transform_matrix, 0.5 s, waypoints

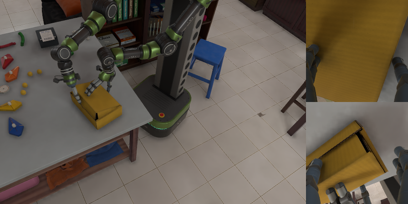R 728 -92 868, -25 -1 -97, -58 -79 16, 126, tips 0 -74 146, 12 73 147, -12 74 146. L 654 -15 843, 55 -9 -83, -82 13 -56, 126, tips 0 75 145, 12 -75 146, -12 -75 146. Base. Camera 1224 708 1886, -54 -34 -77, -62 78 9
right matrix: 0.771 -0.584 -0.254 0.728 -0.606 -0.795 -0.015 -0.092 -0.193 0.165 -0.967 0.868; gripper: 0.126; thumb: 0.000 -0.074 0.146; index: 0.012 0.073 0.147; middle: -0.012 0.074 0.146
left matrix: -0.156 -0.820 0.551 0.654 -0.988 0.130 -0.086 -0.015 -0.001 -0.557 -0.830 0.843; gripper: 0.126; thumb: 0.000 0.075 0.145; index: 0.012 -0.075 0.146; middle: -0.012 -0.075 0.146
base: 0.000 0.000 0.000

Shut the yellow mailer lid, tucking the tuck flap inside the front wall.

right matrix: 0.781 -0.586 -0.215 0.743 -0.603 -0.797 -0.018 -0.103 -0.161 0.144 -0.976 0.880; thumb: 0.000 -0.075 0.145
left matrix: -0.156 -0.849 0.505 0.655 -0.988 0.135 -0.077 -0.015 -0.003 -0.511 -0.860 0.835; thumb: 0.000 0.075 0.146; index: 0.012 -0.072 0.147; middle: -0.012 -0.073 0.147
